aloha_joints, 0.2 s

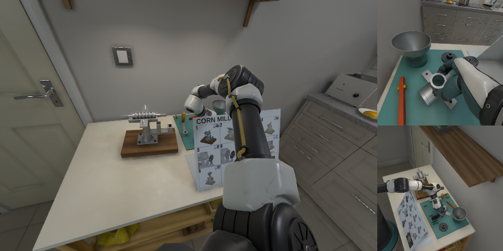R joints -48 124 60 -89 64 -25, 401 -712 59, 28 -41 -87, -83 -56 0, 40, tips 14 19 124, 23 75 125, 5 74 125, -9 40 57, -21 40 52. Torso joints 260. Base. Head -52 34. Camera 101 -76 549, 45 -64 -62, -78 -62 8
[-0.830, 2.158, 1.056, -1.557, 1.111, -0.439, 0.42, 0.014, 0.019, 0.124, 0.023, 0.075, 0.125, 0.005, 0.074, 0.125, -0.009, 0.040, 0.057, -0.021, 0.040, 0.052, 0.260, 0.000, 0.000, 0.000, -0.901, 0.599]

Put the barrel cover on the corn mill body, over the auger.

[-0.749, 2.140, 1.087, -1.603, 1.161, -0.449, 0.26, 0.018, 0.053, 0.113, 0.022, 0.056, 0.121, 0.005, 0.056, 0.119, -0.009, 0.041, 0.057, -0.021, 0.041, 0.052, 0.260, 0.000, 0.000, 0.000, -0.900, 0.599]
